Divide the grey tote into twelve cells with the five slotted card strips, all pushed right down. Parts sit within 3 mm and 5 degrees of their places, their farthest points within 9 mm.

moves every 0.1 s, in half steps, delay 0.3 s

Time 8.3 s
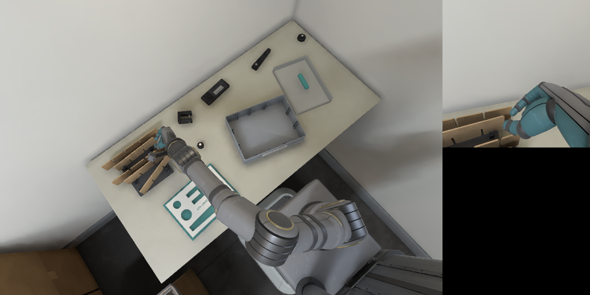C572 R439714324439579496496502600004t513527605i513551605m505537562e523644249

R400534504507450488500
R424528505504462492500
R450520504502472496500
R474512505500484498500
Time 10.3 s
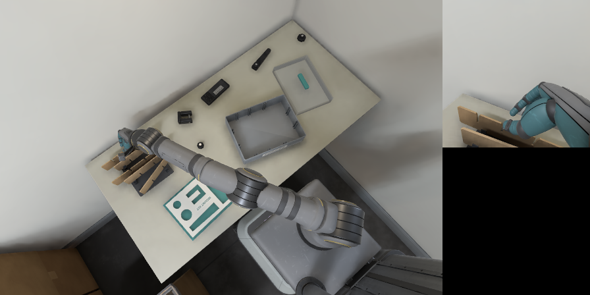C572 R409724324458587473447500585004t513527605i513551605m505537562e513671278

R502516510500498502500
hold
hold
hold
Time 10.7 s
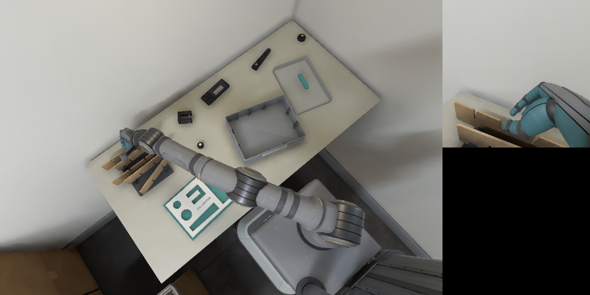C572 R410727325458587474447500585004t513527605i513551605m505537562e513673280

R502502500
R502506500500500498500
R500510500
R500512500
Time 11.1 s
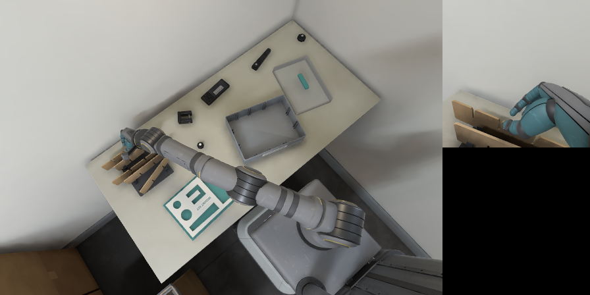C572 R410728326457586473446499584004t513527605i513551605m505537562e513674280

R500516502
R502516502
R502514502
R502510500
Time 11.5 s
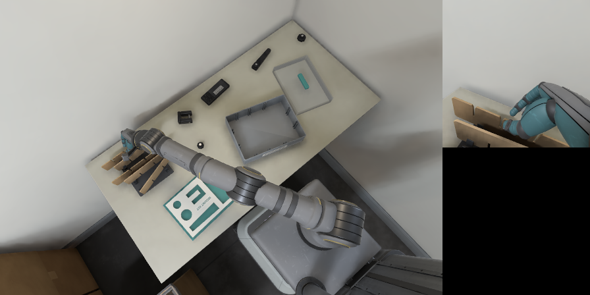C572 R409730325458587473446500584004t513527605i513551605m505537562e513676281

R502506500
hold
hold
Rt500504500i500498500
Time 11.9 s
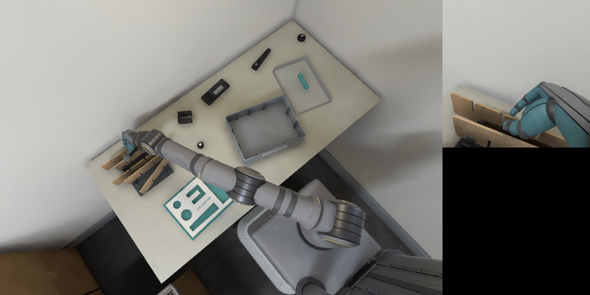C572 R409733326458587473446500584004t513527605i513551605m505537562e513677281

Rt500506500i501496500
Rt500506500
Rt500505500i501496500
Rt500505500i500496500
